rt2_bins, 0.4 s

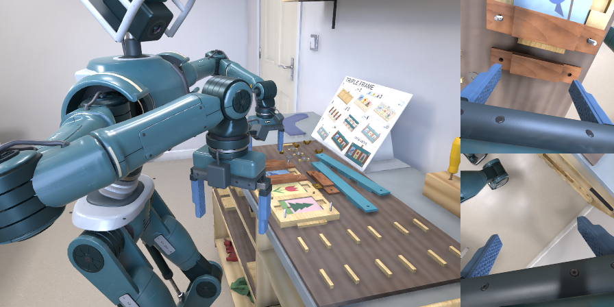R 299 -330 194, 0 1 -100, 94 -34 0, 110. L 344 309 80, 0 0 -100, -94 -33 0, 99. Base. Camera 368 -844 515, -12 92 -36, 99 12 -2

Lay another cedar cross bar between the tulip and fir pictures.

0 128 128 128 128 128 128 0 128 130 117 128 128 128 27 128 128 128
